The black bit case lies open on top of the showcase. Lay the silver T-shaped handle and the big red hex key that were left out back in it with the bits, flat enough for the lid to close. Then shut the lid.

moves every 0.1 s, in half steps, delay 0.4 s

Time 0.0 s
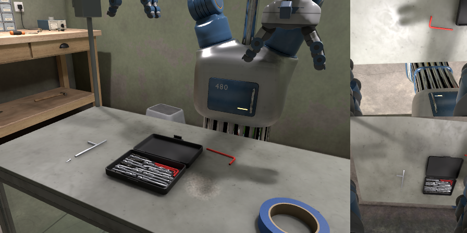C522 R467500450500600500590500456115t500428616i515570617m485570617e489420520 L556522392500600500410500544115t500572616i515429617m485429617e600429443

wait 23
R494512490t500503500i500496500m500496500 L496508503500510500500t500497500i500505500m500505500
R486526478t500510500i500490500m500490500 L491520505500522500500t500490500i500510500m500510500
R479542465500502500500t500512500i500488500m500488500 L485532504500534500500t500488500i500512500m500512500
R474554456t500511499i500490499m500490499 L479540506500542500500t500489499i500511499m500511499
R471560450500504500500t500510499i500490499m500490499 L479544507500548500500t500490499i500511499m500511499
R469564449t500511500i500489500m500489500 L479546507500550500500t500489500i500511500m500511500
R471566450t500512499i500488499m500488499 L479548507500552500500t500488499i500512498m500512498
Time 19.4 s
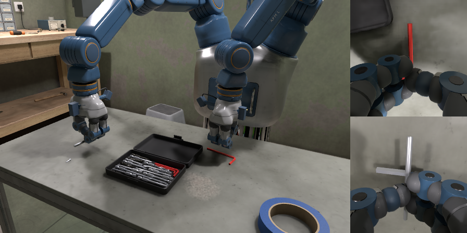C522 R443578409500600500585500448000t500490608i515507611m485507611e475490470 L532578404500600500558500581000t500507606i515495610m485495610e578465423

Li500501499m500501500
hold
hold
Rt500505496
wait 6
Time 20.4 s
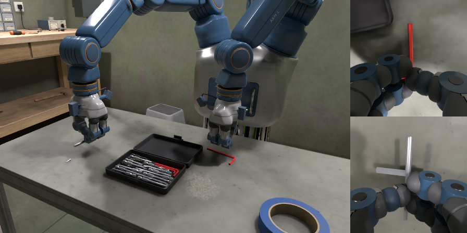C522 R443578409500600500585500448000t500490608i515507611m485507611e475490470 L532578404500600500558500581000t500508607i516494611m484494611e578465423

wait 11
L501504503496500503500
L501512503494500504500t500501500i500499499m500499499
L502522501490502506500t500506501i500494500m500493501
L502526501488502507500t500509501i500490499m500489501
L501522503490502506500t500509501i500490499m500490499
L501518503493502505500
L502512501
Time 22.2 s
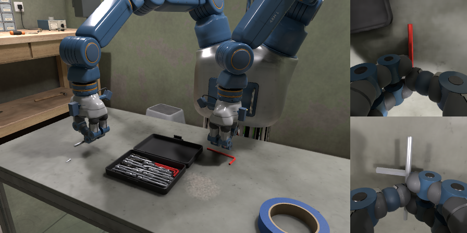C522 R443578409500600500585500448000t500490608i515507611m485507611e475490470 L532580404497600497558504581000t500508607i516494610m484494611e576465424

L501508503
hold
hold
hold
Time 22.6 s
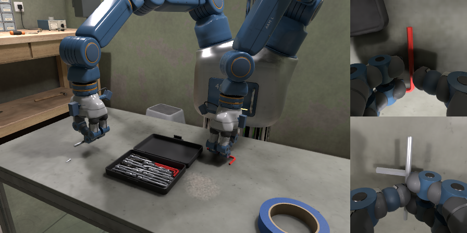C522 R443578409500600500585500448000t500490608i515507611m485507611e475490470 L532585404493599490559512580010t500517608i516485609m484485610e572465426

Lt500495500i500505501m500506501
hold
Li500506502m500507502
Lt500495500i500507501m500507500
L500500500t500495500i500506500m500506499
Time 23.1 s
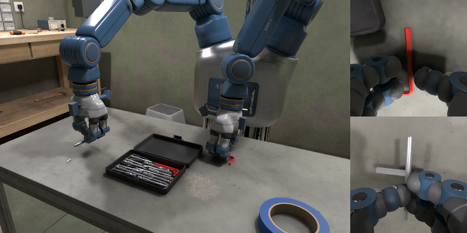C522 R443578409500600500585500448000t500490608i515507611m485507611e475490470 L532586404493599490559512580010t500517608i516484609m484484610e572465426

Lt500499500i500501500m500501500
Lt500499499i500502499m500502500
Lt500499498m500502499
Lt500498498i500503499
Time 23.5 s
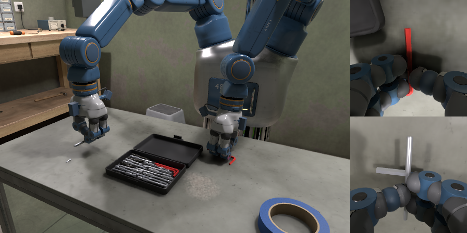C522 R443578409500600500585500448000t500490608i515507611m485507611e475490470 L532586404493599490559512580000t500511608i516490612m484491611e572465426

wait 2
L502500501496500503500
L502500501494500504500m500502499
L500500500494500504500
L500500500496500505500
